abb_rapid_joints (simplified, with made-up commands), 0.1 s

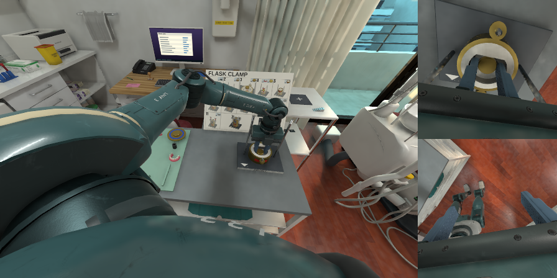R joints -14 134 41 95 -45 103 -148, 373 -303 476, 0 0 -100, 0 -100 0, 110. L joints 84 27 -105 69 -89 71 77, 556 174 52, 0 0 -100, 56 -83 0, 31. Torso joints 495. Base. Head 42 45. Camera 90 55 545, 52 47 -71, 67 -74 0
T_ROB_R: MoveAbsJ [-14.1,133.9,41.2,94.6,-44.8,102.8,-148.2], v10, fine, tool0;
T_ROB_R: g_MoveTo 110.0;
T_ROB_L: MoveAbsJ [84.0,27.0,-105.2,69.3,-88.8,71.2,77.2], v10, fine, tool0;
T_ROB_L: g_MoveTo 31.1;
Set_torso [494.6];
Set_base [0.0,0.0,0.0];
Set_head [42.1,45.0];

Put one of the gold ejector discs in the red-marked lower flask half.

T_ROB_R: MoveAbsJ [-14.1,133.8,41.2,94.7,-44.8,102.8,-148.2], v10, fine, tool0;
T_ROB_L: MoveAbsJ [84.7,27.4,-104.9,70.0,-88.6,71.9,77.4], v30, fine, tool0;
T_ROB_L: g_MoveTo 46.1;
Set_base [-0.1,0.1,0.0];
